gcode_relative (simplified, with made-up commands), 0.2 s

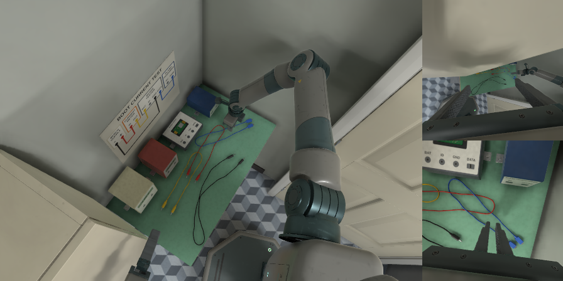R 298 -681 51, 1 0 -100, -34 -94 0, 16. L 451 -47 480, 7 -65 -76, -21 -75 62, 128. Base. Camera 301 -71 1311, 6 -38 -92, -98 -22 3

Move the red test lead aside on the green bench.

T1 G91 G1 X2.4 Y0.9 Z-1.4 A0.0 B-0.3 C0.0 S16.1
